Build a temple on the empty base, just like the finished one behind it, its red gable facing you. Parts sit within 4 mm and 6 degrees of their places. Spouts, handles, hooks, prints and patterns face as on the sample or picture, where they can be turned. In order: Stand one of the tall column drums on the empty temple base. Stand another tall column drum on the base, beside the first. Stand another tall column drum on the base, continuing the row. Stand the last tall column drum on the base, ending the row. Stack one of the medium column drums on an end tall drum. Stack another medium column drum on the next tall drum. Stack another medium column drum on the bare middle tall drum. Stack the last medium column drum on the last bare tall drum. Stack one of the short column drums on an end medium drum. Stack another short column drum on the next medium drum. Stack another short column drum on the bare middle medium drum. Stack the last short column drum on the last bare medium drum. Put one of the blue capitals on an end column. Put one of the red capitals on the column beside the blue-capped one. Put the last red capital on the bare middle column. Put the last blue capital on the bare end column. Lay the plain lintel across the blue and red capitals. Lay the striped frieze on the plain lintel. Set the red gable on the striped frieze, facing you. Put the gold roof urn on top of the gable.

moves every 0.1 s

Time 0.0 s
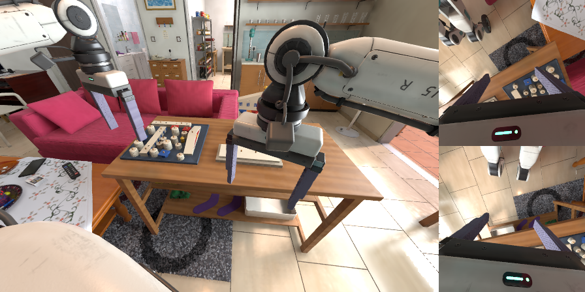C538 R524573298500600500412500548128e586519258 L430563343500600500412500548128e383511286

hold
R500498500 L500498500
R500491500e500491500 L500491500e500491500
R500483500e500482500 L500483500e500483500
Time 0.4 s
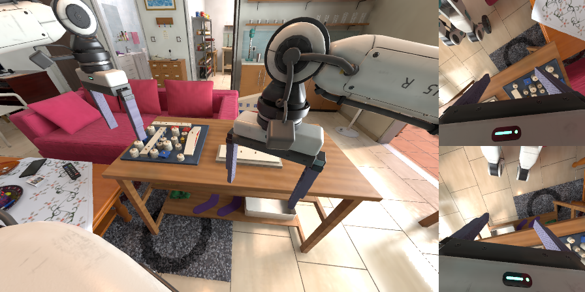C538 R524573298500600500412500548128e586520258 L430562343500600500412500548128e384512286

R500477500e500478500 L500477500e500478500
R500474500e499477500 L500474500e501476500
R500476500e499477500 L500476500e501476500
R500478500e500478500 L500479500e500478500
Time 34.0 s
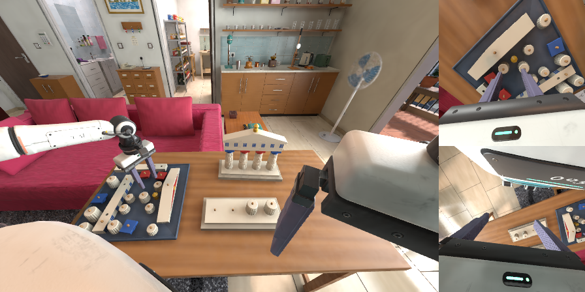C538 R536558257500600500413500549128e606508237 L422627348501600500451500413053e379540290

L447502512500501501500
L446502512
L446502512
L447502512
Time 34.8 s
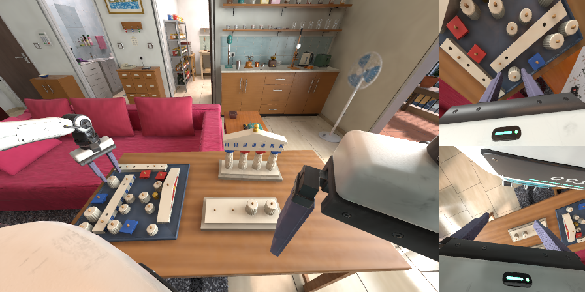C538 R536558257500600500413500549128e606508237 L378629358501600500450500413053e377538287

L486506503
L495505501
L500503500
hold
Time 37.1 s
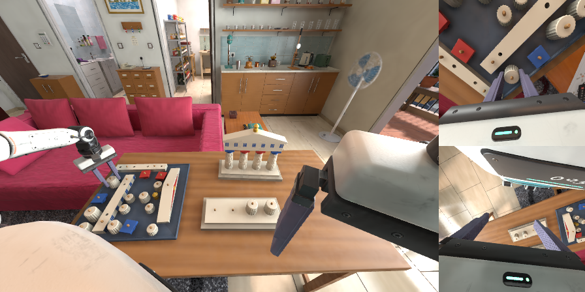C538 R536558257500600500413500549128e606508237 L375641358500600500445500416041e379542290

L500494500
L501487500
L506478499
L514471497
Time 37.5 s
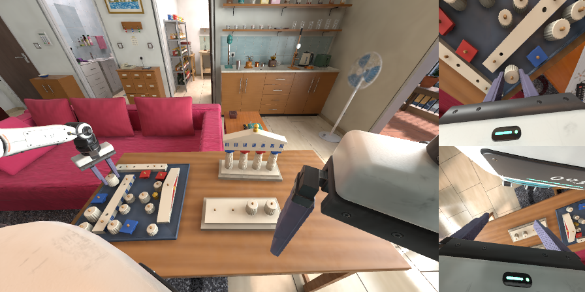C538 R536558257500600500413500549128e606508236 L376636358500600500445500416041e378540288

L526470493
L537475490e494493489
L545483489e496498493
L549490488499499499500
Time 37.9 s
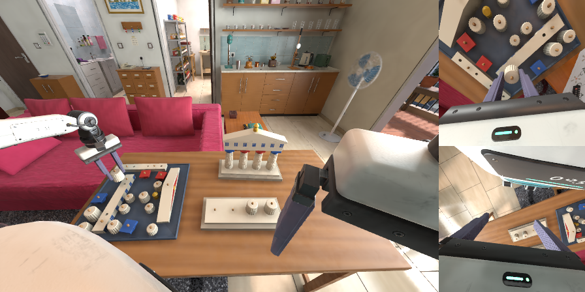C538 R536558257500600500413500549128e606507237 L391624354499600500445500416041e376536284

L551495487
L552499487500499499500
L553500487500498499500
L552500487
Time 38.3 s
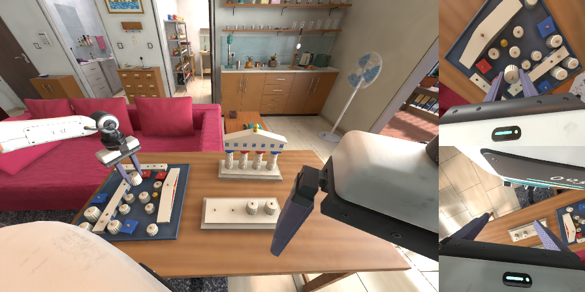C538 R536558257500600500413500549128e606508237 L414623349500600500447500415041e377537286

L552500487499498500500
L552500488500498500500
L552500487500498499500
L552499487500498499500
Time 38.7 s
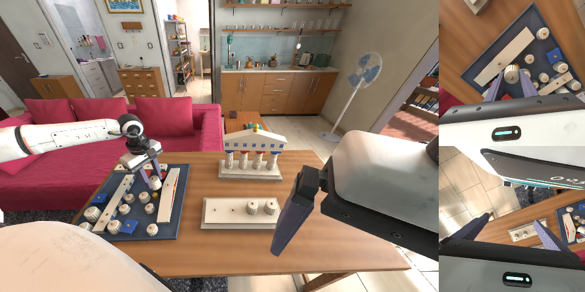C538 R536558257500600500413500549128e606508237 L437624343500600500449500414041e382543294

L552499487
L552500487500499500500e525517527
L552500487500498499500
L552499488500498499500
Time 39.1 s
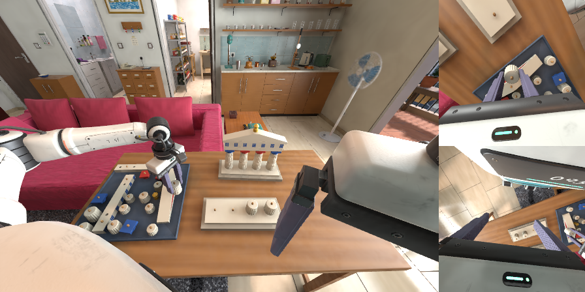C538 R536558257500600500413500549128e606508236 L460623337500600500451500413041e392551305

L552500487499498499500
L552500487
L551500487500498500500
L552500487
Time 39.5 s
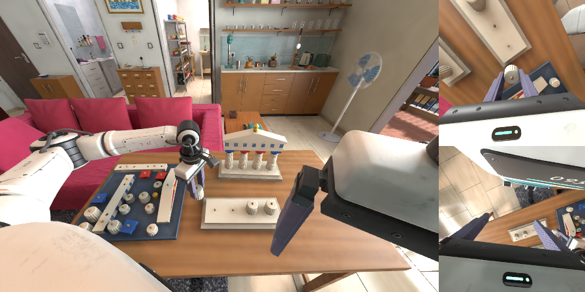C538 R536558257500600500413500549128e606508236 L483623331500600499454499411041e409559316

L552500487501499499500
L551501487500499499500
L549504488
L545508489500499500500
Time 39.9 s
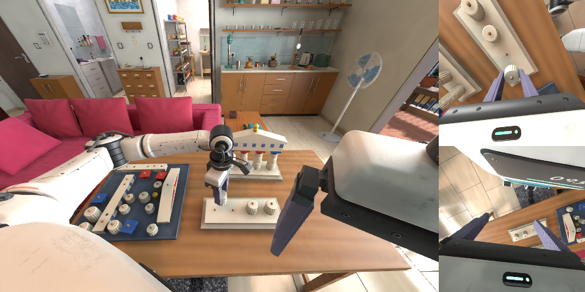C538 R536558257500600500413500549128e606508237 L505624326500600499455500411041e430564322

L531513492
L517515495
L507512498
L502507500
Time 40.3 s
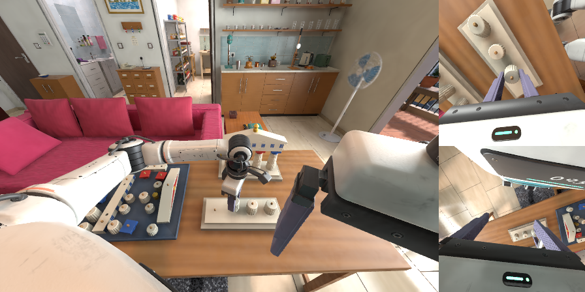C538 R536558257500600500413500549128e606508237 L515630323500600500456500410041e440568322

L500503500
L500501500
hold
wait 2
L500503500
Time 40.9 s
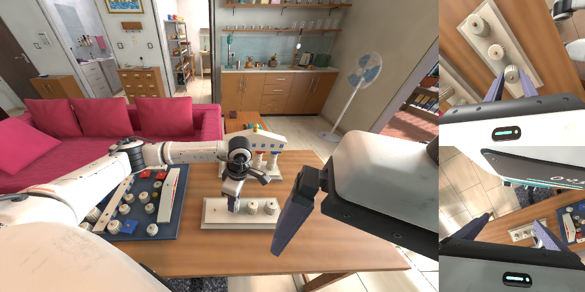C538 R536558257500600500413500549128e606508237 L515631323500600500456500410041e440568322

L499506500
L499507500
L500507500
L500507500
